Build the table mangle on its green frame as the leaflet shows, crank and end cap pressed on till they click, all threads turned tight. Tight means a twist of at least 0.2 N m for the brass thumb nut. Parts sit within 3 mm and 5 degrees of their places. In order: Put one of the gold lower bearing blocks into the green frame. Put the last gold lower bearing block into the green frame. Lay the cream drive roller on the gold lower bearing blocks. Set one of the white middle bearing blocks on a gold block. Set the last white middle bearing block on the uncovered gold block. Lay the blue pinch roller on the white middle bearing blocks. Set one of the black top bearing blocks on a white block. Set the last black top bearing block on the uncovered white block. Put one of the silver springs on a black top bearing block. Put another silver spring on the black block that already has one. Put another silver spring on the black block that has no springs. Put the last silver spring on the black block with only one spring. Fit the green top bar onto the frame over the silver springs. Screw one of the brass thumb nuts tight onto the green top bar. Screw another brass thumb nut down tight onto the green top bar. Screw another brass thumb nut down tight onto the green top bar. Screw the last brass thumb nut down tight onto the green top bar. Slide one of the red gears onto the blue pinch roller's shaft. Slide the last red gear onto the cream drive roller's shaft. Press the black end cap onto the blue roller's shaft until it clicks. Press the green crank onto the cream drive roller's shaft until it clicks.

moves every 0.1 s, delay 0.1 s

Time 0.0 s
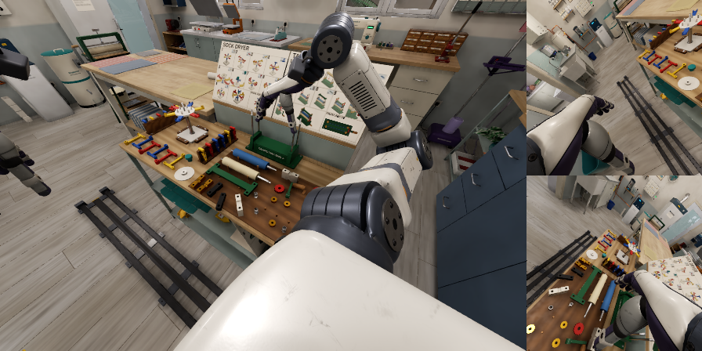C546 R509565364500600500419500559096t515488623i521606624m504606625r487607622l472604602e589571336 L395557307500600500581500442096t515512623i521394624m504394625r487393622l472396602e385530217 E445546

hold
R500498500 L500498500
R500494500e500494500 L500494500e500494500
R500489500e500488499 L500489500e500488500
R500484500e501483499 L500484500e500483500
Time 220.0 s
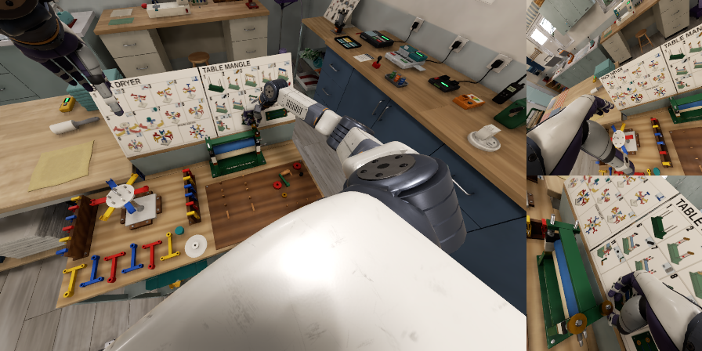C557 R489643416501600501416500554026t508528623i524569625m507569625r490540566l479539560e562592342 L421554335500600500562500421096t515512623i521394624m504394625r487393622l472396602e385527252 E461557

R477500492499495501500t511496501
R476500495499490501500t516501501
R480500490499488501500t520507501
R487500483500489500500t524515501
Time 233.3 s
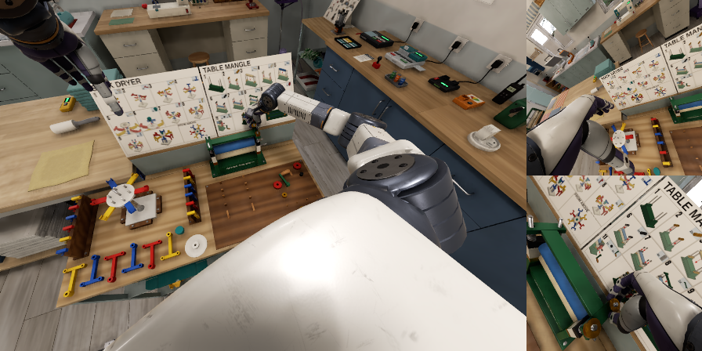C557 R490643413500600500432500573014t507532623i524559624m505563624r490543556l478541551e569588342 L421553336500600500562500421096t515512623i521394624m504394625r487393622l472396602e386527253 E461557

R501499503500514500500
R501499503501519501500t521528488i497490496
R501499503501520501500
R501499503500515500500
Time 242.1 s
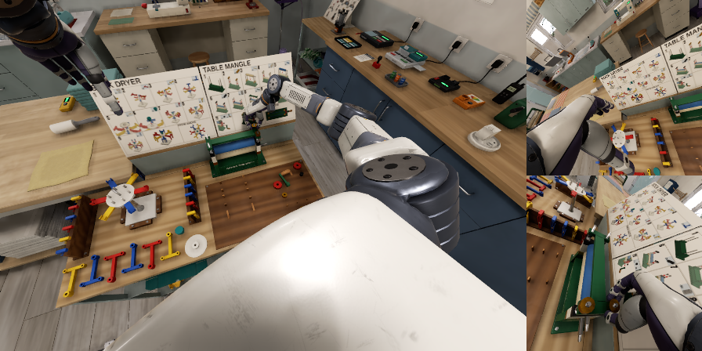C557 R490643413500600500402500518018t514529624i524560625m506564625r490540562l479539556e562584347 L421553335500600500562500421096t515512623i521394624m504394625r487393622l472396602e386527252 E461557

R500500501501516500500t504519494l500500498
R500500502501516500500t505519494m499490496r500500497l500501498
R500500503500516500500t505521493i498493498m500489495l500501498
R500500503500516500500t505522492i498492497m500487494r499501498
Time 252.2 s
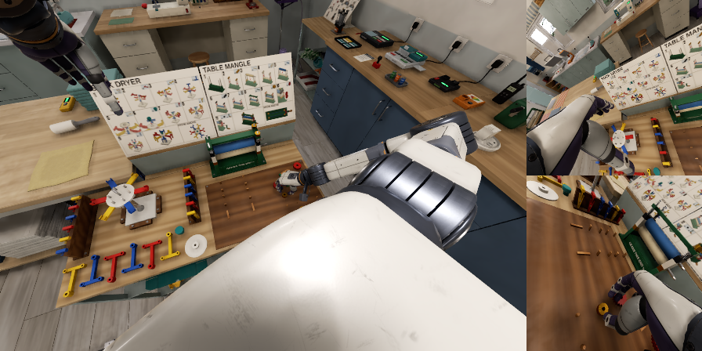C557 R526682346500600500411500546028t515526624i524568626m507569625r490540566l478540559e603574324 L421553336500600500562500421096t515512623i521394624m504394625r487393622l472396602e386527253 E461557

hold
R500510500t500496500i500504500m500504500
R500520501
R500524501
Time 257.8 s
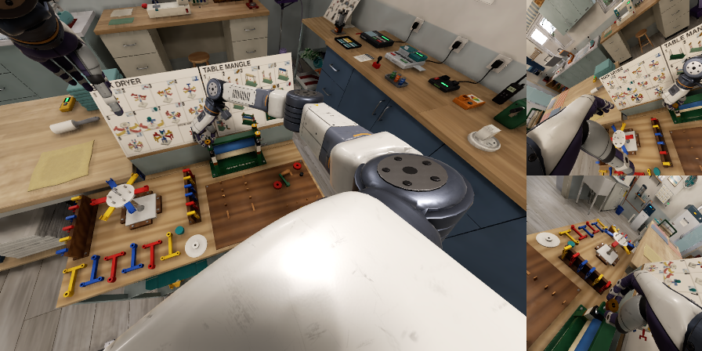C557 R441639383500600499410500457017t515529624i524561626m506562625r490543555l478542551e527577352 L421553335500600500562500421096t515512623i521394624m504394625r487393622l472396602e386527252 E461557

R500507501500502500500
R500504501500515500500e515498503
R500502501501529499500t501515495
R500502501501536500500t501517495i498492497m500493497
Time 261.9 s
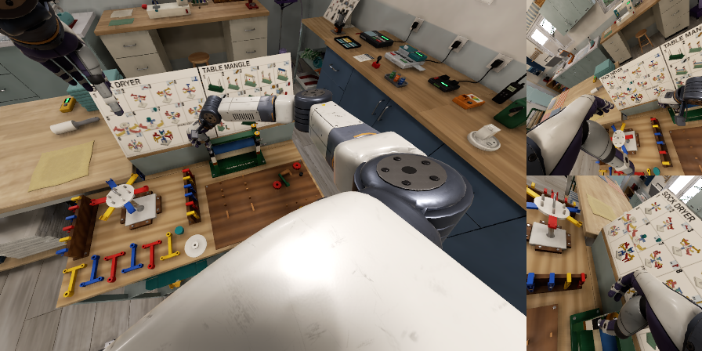C557 R431642384500600500407500538037t520517625i524569626m507569625r490541566l478540559e531577353 L421553336500600500562500421096t515512623i521394624m504394625r487393622l472396602e385527253 E461557

R498500522t499514498
R511500520t496509499
R518500510t496500500
R520500499t496496501
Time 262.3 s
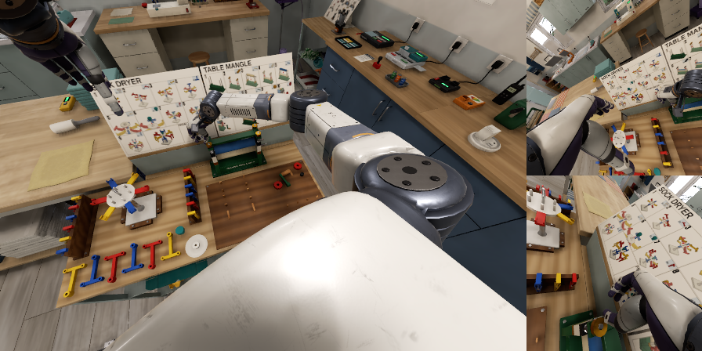C557 R434643390500600500408500538022t517532624i524569626m507569625r490541566l478540559e532577352 L421554335500600500562500421096t515512623i521394624m504394625r487393622l472396602e386527252 E461557

R516500489t497493501
R508500482t499493501e516496502
R498501481
R488500482t504495501
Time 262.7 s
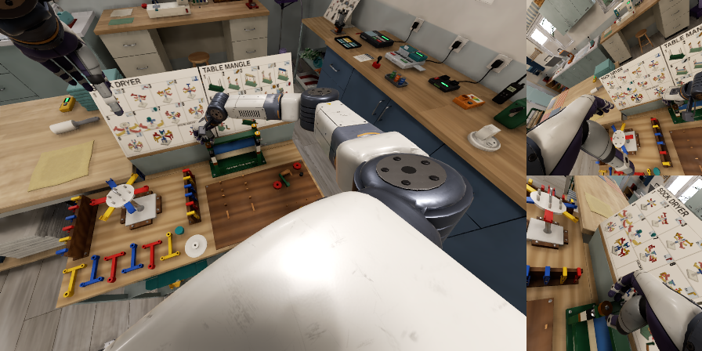C557 R439642385500600500408500538031t510523625i524569626m507569625r490541566l478540559e538576353 L421554335500600500562500421096t515512623i521394624m504394625r487393622l472396602e385527252 E461557

R481500488t506499500
R477500497t508504500
R480500508t507511499
R486499517t503515498
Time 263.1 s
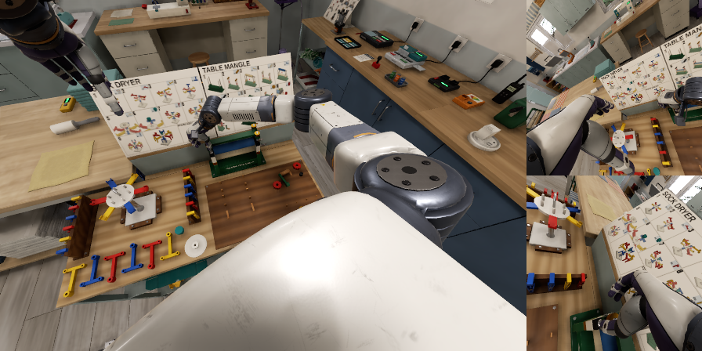C557 R432643383500600499407501538041t518513625i524569626m507569625r490541566l478540559e533577353 L421553336500600500562500421096t515512623i521394624m504394625r487393622l472396602e385527253 E461557

R498500522t498514498
R510500521t495510498
R518500511t496504499
R521500500t496500500
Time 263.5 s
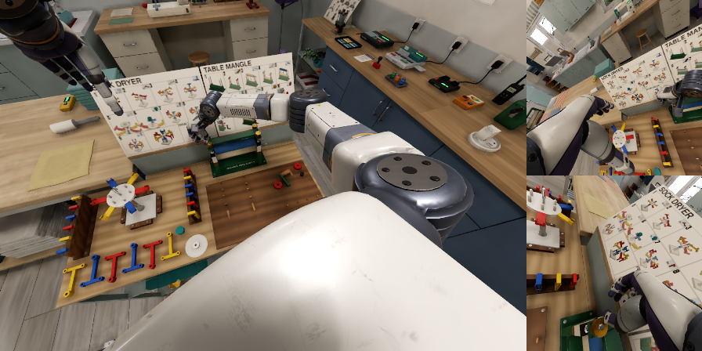C557 R434643390501600500408501538024t518530623i524569626m507569625r490541566l478540559e530577352 L421554335500600500562500421096t515512623i521394624m504394625r487393622l472396602e386527252 E461557

R516500490t497495502
R508500482t498494502
R497500480t501493502
R488501482t504494501e495498500
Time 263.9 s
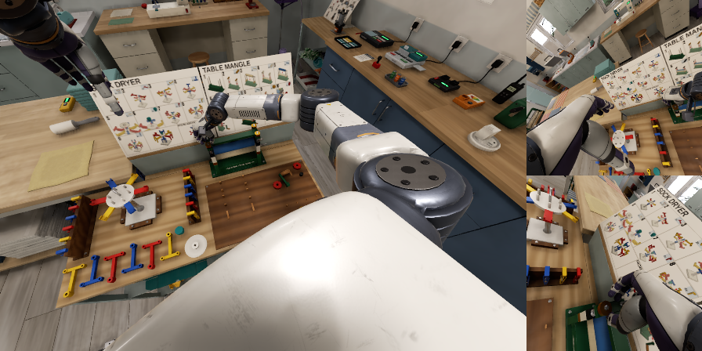C557 R439642386500600500408500538027t509527624i524569626m507569625r490541566l478540559e537577353 L421553335500600500562500421096t515512623i521394624m504394625r487393622l472396602e385527252 E461557

R481501488t508498501
R477499496t510503500
R479499507t510511500
R485499517t506516499
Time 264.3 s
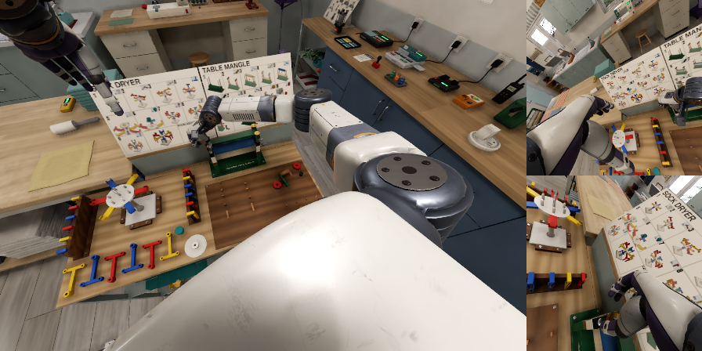C557 R432643384501600500407501538040t520514626i524569626m507569625r490541566l478540559e531577353 L421553336500600500562500421096t515512623i521394624m504394625r487393622l472396602e385527253 E461557

R497500522t500516498
R509501521t496511498
R517500511t495503499
R521499500t495499500
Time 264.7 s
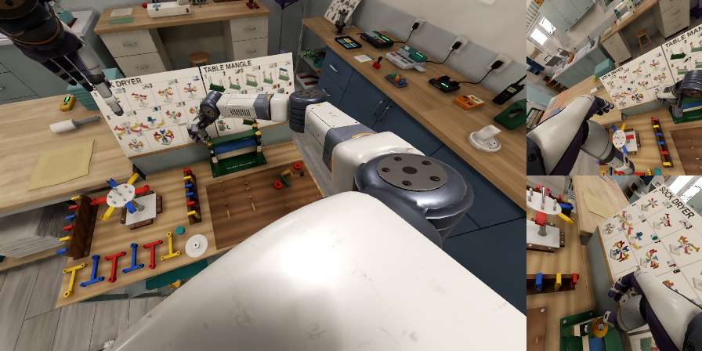C557 R434643390500600500408500538022t519532623i524569626m507569625r490541566l478540559e532577352 L421554335500600500562500421096t515512623i521394624m504394625r487393622l472396602e386527252 E461557

R517499489t496495501
R509500482t497493501
R498501480t499492501
R488501482t504493501
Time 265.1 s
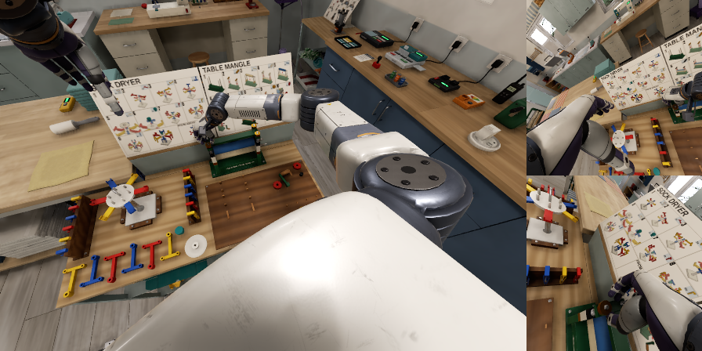C557 R439643386500600500408500538027t510527623i524569626m507569625r490541566l478540559e537577353 L421553335500600500562500421096t515512623i521394624m504394625r487393622l472396602e385527252 E461557

R481501488t507497501
R477500496t509503501e478499499
R479499507t509510500
R485499517t505516499
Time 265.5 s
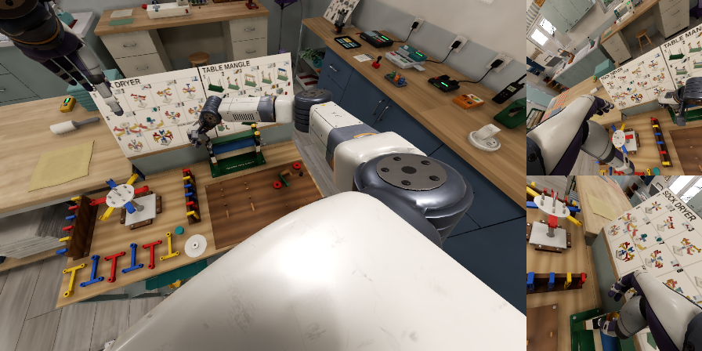C557 R432643383500600500407501538042t517511625i524569626m507569625r490541566l478540559e533577353 L421553336500600500562500421096t515512623i521394624m504394625r487393622l472396602e385527253 E461557

R496500522t499517498
R508500521t495517498
R517500515t493514498
R520501502t493503500
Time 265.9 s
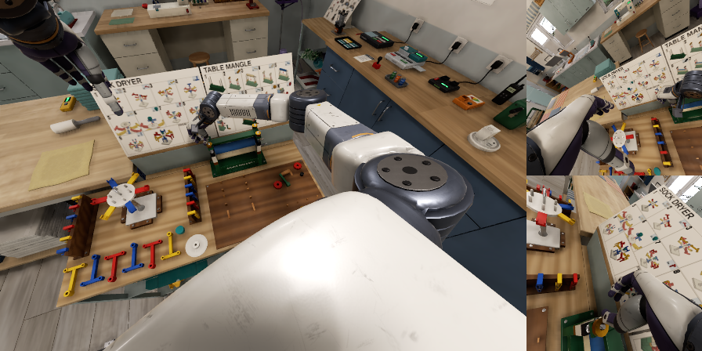C557 R434643390500600500408501538021t520533623i524569626m507569625r490541566l478540559e532577352 L421554335500600500562500421096t515512623i521394624m504394625r487393622l472396602e386527252 E461557

R517500491t494497501
R510500482t494492502
R499500479t498490502
R489501481t502490502
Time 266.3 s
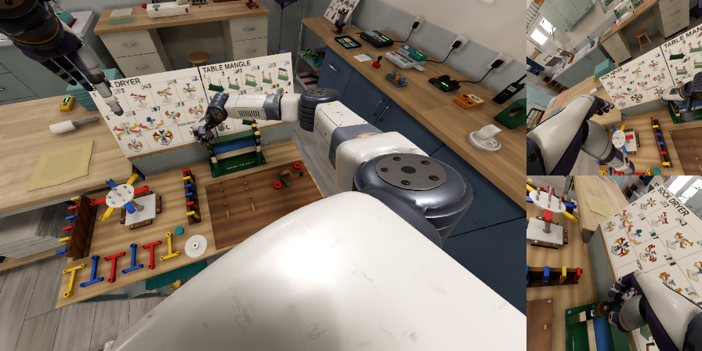C557 R439643386500600501408500538023t506531623i524569626m507569625r490541566l478540559e538577353 L421553335500600500562500421096t515512623i521394624m504394625r487393622l472396602e385527252 E461557

R481501485499497500500t508492502
R477501490499492500500t513496501
R480500488499489500500t517501501e482498499
R487500481499488501500t521508501
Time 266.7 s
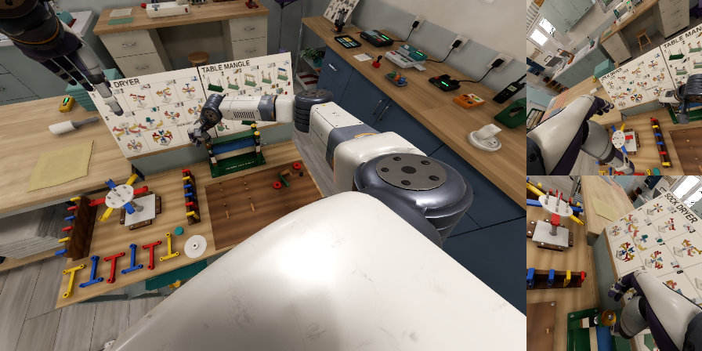C557 R433643384501600500405501531041t498513623i524569626m507569625r490541566l478540559e533577352 L421553335500600500562500421096t515512623i521394624m504394625r487393622l472396602e385527252 E461557

R499500479499488501500t525514501
R510500481499488501500t528519501
R514499492500488501500t528523499
R515499508500489500500t504508499
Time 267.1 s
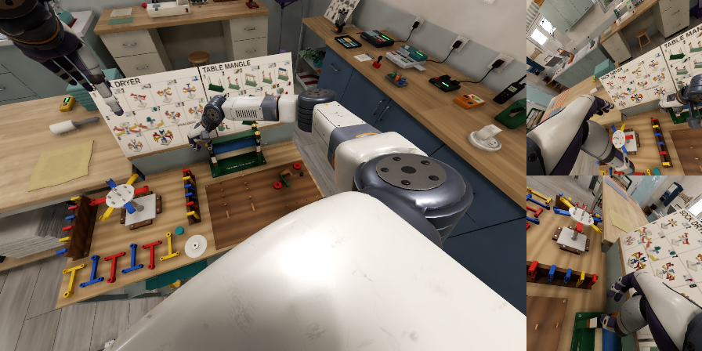C557 R437643379500600500401500514030t522524624i524569626m507569625r490541566l478540559e536577352 L421553335500600500561500421096t515512623i521394624m504394625r487393622l472396602e386527252 E461557

R511500512499489500500t493499501
R505501511499488500500t489495501
R501501506500491500500t492496501
R499500502500496500500
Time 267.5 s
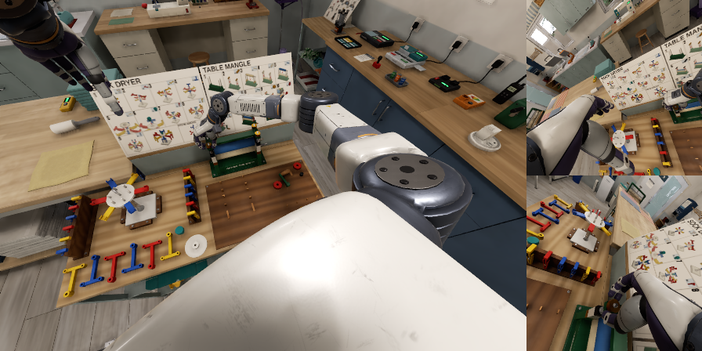C557 R440643383500600500400500496028t517526624i524569626m507569625r490541566l478540559e536578352 L421554335500600500561500421096t515512623i521394624m504394625r487393622l472396602e385527252 E461557

hold
hold
Rt499502500i500498500m500498500
Rt500509500i500490500m500491500
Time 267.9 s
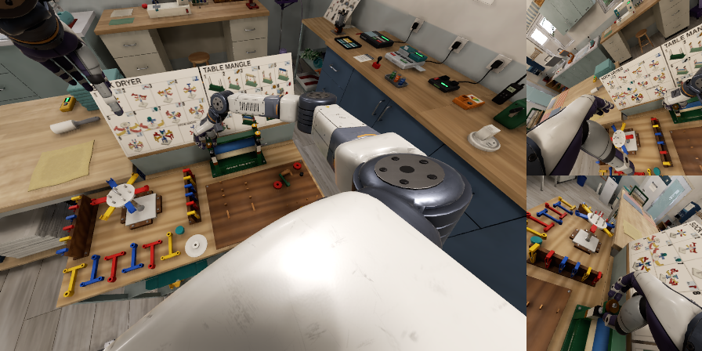C557 R441643383500600500400500495029t515525625i524569626m507569625r490541566l478540559e536578353 L421553336500600500562500421096t515512623i521394624m504394625r487393622l472396602e386527253 E461557

Rt500510498i499495499m499496499r500500499
Rt500501500i500494500m500495500r500499500
Rt500505499i499496499m500497499
Rt501517495i499489497m500491497r500500498l501500499
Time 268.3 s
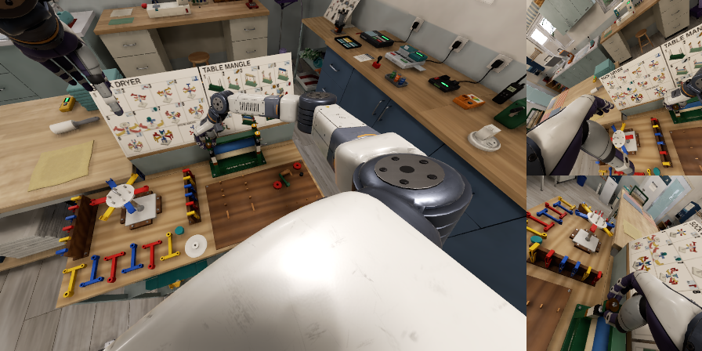C557 R441643383500600500400500495020t515528625i524563626m507563626r490540566l478540559e536578352 L421553335500600500562500421096t515512623i521394624m504394625r487393622l472396602e386527252 E461557

Rt503530489i498485495m499486494r500500497l501500497
Rt504534486i497484494m499485493
Rr500500497
R500500500500504500500m499484492r500500497l500500498
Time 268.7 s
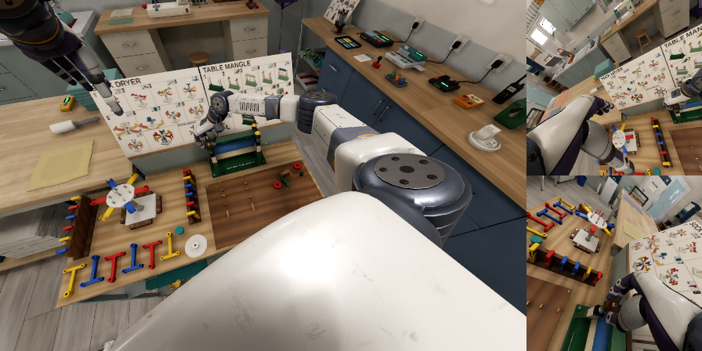C557 R441643383500600500400500495017t514530624i524561625m507562625r490540563l479540557e536578352 L421553335500600500562500421096t515512623i521394624m504394625r487393622l472396602e386527252 E461557

R499500500500510500500l500500498
R499500500500515500500t506533486r500500497l500501498
R500500500500517500500
R499500501500517500500t509533486m498483492r500501497l500501498
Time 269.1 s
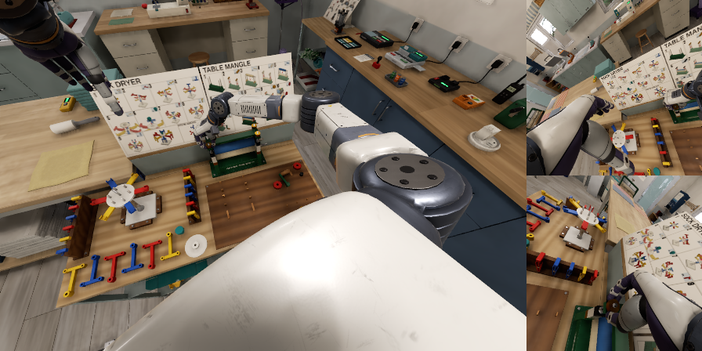C557 R440643383500600500401500510017t511530624i523560625m507564626r490540560l479540554e538578353 L421553336500600500562500421096t515512623i521394624m504394625r487393622l472396602e386527253 E461557

R499500502500516499500e503493502
R499500502501517499500
R500500504501517499500t509533486i499488496m498480491r500501499l500501498
R501500505500517500500
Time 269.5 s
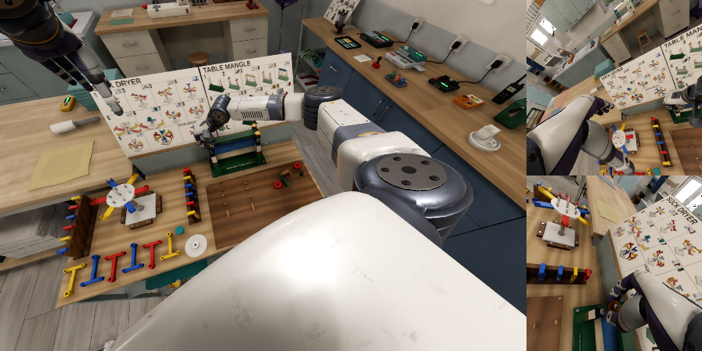C557 R440643382500600500406500535015t514530624i523556624m507565626r490541557l478541552e540576354 L421553336500600500562500421096t515512623i521394624m504394625r487393622l472396602e386527253 E461557

R501500506500517500500i499492497m498479490r499501499
R501501506500517499500i499497498m498478489r499501499
R501501507501518499500
R503501508501514499500t503529487i500498500m498475487r500502499
